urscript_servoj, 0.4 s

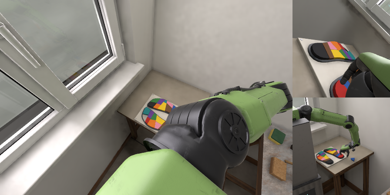R joints -60 61 67 49 24, 121 -511 67, 23 -1 -97, 74 65 17, 31, tips 15 14 124, 15 78 125, 7 43 74, -10 40 66. Torso joints 855. Base. Head -49 56. Camera 97 -54 799, 37 -43 -82, -75 -66 0
servoj([-1.0542, 1.0708, 1.1715, 0.8547, 0.4227])
rq_move(172)
set_thumb([0.015, 0.014, 0.124])
set_index([0.015, 0.078, 0.125])
set_middle([0.007, 0.043, 0.074])
set_ring([-0.010, 0.040, 0.066])
set_torso([0.855])
set_base([0.000, 0.000, 0.0000])
set_head([-0.8506, 0.9687])

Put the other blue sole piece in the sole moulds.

servoj([-1.0205, 1.0321, 0.9118, 1.0762, 0.0005])
rq_move(171)
set_thumb([0.015, 0.014, 0.125])
set_index([0.015, 0.079, 0.125])
set_middle([0.007, 0.043, 0.073])
set_ring([-0.010, 0.040, 0.065])
set_base([0.000, 0.000, -0.0002])
